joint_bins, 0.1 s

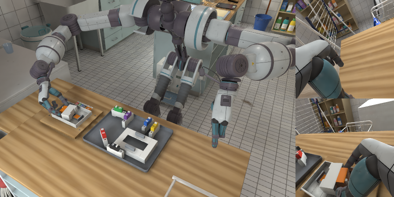R joints 100 63 -82 91 129 -38 0, 776 -247 57, -21 70 -68, 96 29 0, 34, tips 21 21 153, 22 96 154, 9 55 93. L joints -24 95 63 118 66 -75 57, 654 502 217, -1 0 -100, -93 -37 1, 61, tips 21 -3 153, 21 -113 155, 9 -54 93. Torso joints 379. Camera 1287 603 848, -66 -42 -63, -54 84 1

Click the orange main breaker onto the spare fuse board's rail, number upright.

128 128 128 128 128 128 128 69 128 131 128 128 127 128 128 128 128 128 128 128 128 128 128 128 129 128 128 128 128 128 128 128 128 128 128
